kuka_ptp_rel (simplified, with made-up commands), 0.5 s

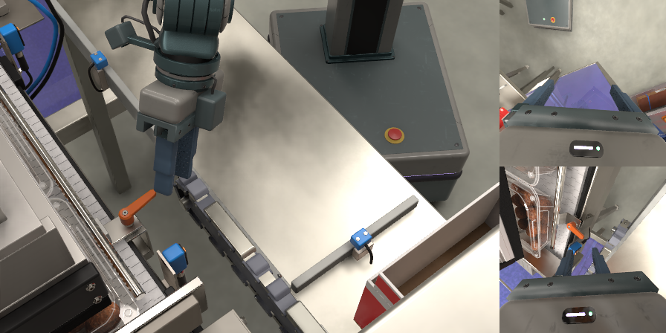R joints 22 18 84 7 -78 -63, 687 -426 968, 46 -19 -87, -75 44 -50, 35. L joints -32 143 123 117 -35 35, 451 378 1185, 0 0 -100, 0 100 0, 110. Torso joints 919. Camera 1103 -363 1651, -52 3 -85, 7 100 -1

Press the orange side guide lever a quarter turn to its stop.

R: PTP_REL {A1 -0.39, A2 -0.24, A3 8.38, A4 -0.26, A5 -8.30, A6 1.03}
R: GRIP(110.0)
L: PTP_REL {A1 -0.22, A2 0.33, A3 -0.20, A4 0.48, A5 0.21, A6 -0.35}
